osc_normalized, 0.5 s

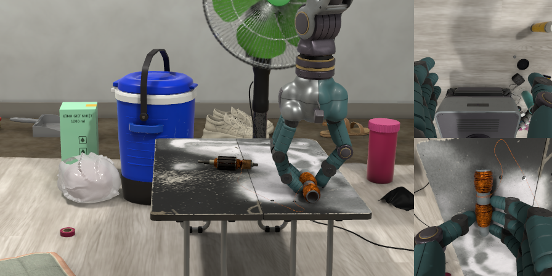R 78 -951 317, -1 -7 -100, 100 -8 0, 32, tips 0 -29 231, 37 27 234, 0 31 235, -37 26 233. L 651 -32 479, 0 0 -100, 0 -100 0, 202, tips 0 120 232, 37 -117 234, 0 -117 234, -37 -117 234. Camera 394 519 799, -6 -96 -26, -100 5 1

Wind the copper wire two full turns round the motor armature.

[0.006, 0.181, 0.004, 0.005, 0.004, -0.120, 0.82, 0.000, 0.000, 0.000, 0.000, 0.000, 0.000, 0.000, 0.000, 0.000, 0.000, 0.000, 0.000, 0.000, 0.000, 0.000, 0.000, 0.000, 0.000, -1.00, 0.000, 0.000, 0.000, 0.000, 0.000, 0.000, 0.000, 0.000, 0.000, 0.000, 0.000, 0.000]
